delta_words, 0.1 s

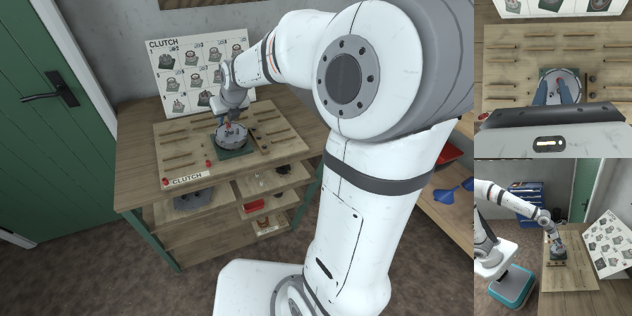R -40 440 555, -19 90 40, 91 1 41, 23. Camera 569, 0 76 66, 100 0 0

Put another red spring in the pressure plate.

R left 22 down 6 near 41 tipnear 1 ccw 3 tipright 1 open 4
